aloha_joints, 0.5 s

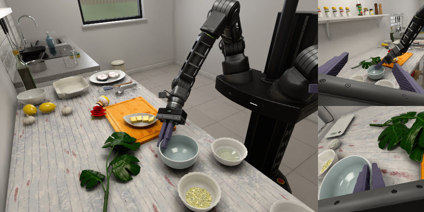R joints -43 60 -40 105 140 37 51, 665 35 912, 68 47 -56, 44 -88 -21, 9. L joints -23 -37 -75 128 40 68 36, 360 346 1170, 72 -70 -7, -66 -64 -39, 110. Torso joints 595. Camera 934 505 1394, -43 -75 -50, -85 52 -5
[-0.405, -0.651, -1.303, 2.226, 0.695, 1.194, 0.629, 1.00, -0.752, 1.040, -0.698, 1.839, 2.443, 0.640, 0.896, 0.08, 0.595]

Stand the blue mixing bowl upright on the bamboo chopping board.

[-0.404, -0.652, -1.303, 2.227, 0.694, 1.194, 0.629, 1.00, -0.772, 0.979, -0.715, 1.863, 2.393, 0.619, 0.927, 0.00, 0.595]
